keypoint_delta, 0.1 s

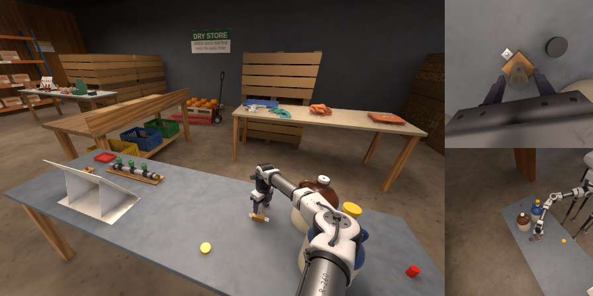R 188 657 594, 1 100 0, 79 0 62, 58. Base. Camera 727, 0 47 88, 100 0 0

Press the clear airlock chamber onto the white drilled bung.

R500501500531500525468500476
